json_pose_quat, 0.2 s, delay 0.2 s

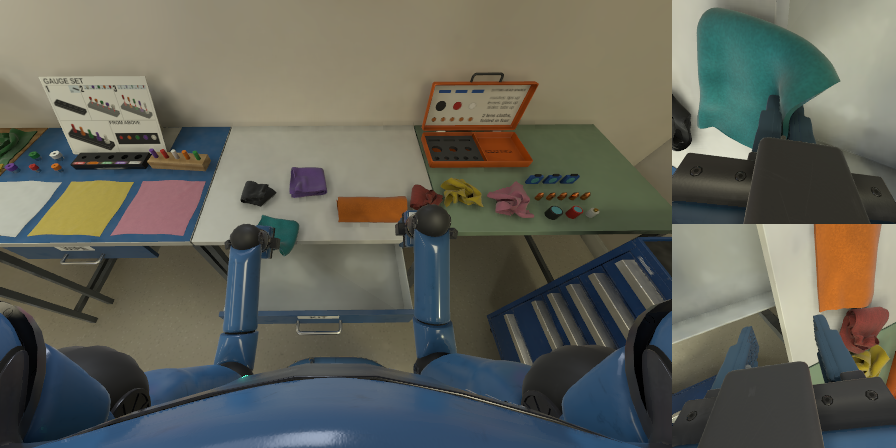R 508 -209 911, 42 0 -91, 91 0 42, 59. L 520 212 824, 43 -5 -90, -90 8 -43, 11. Base. Head 0 56. Camera 101 0 1569, 56 0 -83, 0 -100 0
{"right": {"position": [0.508, -0.209, 0.911], "rotation": [0.152, 0.689, 0.692, 0.152], "gripper": 0.059}, "left": {"position": [0.520, 0.212, 0.824], "rotation": [0.148, -0.656, 0.721, -0.167], "gripper": 0.011}, "base": [0.000, 0.000, 0.000], "head": [-0.001, 0.978]}

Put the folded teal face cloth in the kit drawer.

{"right": {"position": [0.508, -0.209, 0.910]}, "left": {"position": [0.493, 0.231, 0.801], "rotation": [0.147, -0.652, 0.724, -0.168], "gripper": 0.006}, "head": [-0.003, 0.978]}
